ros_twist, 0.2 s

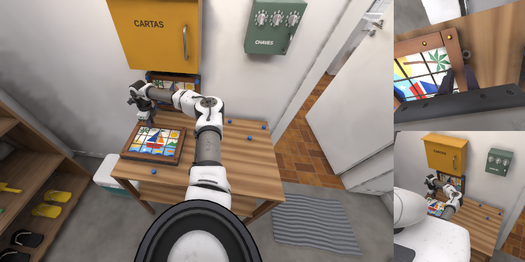R 804 263 40, 1 0 -100, 99 -13 1, 25. Base. Camera 248 1 637, 65 1 -76, 2 -100 0

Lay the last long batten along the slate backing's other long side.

twist: {linear: {x: -0.001, y: 0.003, z: -0.001}, angular: {x: 0.00, y: 0.00, z: 0.00}}
gripper: {position: 0.036}
cmd_vel: {linear: {x: 0.000, y: 0.000}, angular: {z: 0.00}}
